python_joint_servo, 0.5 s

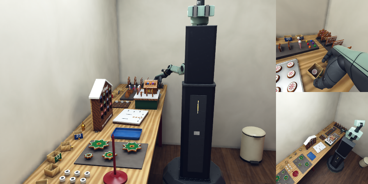R joints -27 22 65 35 -57 -17, 562 412 930, -29 33 -90, 75 66 0, 47, tips 20 11 149, 20 102 150, 8 52 89, -13 48 78. Torso joints 833. Base. Camera -2060 153 1611, 95 17 -28, 17 -99 -2
arm.servo_j([-0.477, 0.384, 1.128, 0.618, -0.998, -0.294])
arm.gripper.move(0.047)
arm.move_thumb(0.020, 0.011, 0.149)
arm.move_index(0.020, 0.102, 0.150)
arm.move_middle(0.008, 0.052, 0.089)
arm.move_ring(-0.013, 0.048, 0.078)
torso.move(0.833)
base.move(0.000, 0.000, 0.000)

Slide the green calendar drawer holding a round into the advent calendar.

arm.servo_j([-0.405, 0.300, 1.178, 0.794, -0.906, -0.154])
arm.move_index(0.020, 0.101, 0.150)
arm.move_middle(0.008, 0.052, 0.090)
arm.move_ring(-0.013, 0.048, 0.080)
